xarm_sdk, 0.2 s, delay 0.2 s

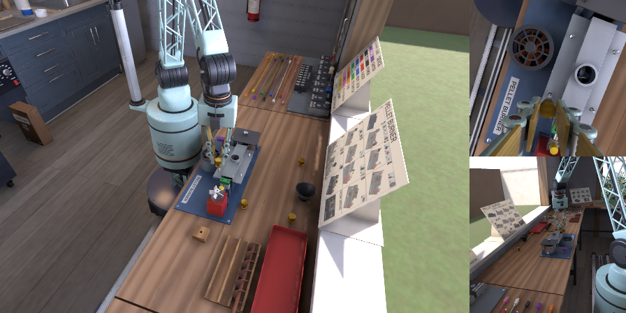R -439 -424 140, -1 0 -100, 20 -98 0, 24. Base. Camera -1151 -692 823, 72 21 -66, 30 -95 3
arm.set_servo_cartesian([-438.5, -424.1, 140.2, -180.0, 0.8, 11.7])
arm.set_gripper_position(117)
base.move(0.0, 0.0, 0.0)

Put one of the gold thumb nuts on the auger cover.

arm.set_servo_cartesian([-429.3, -425.3, 124.0, -180.1, -0.1, 14.4])
arm.set_gripper_position(1)
base.move(0.0, -0.1, 0.0)
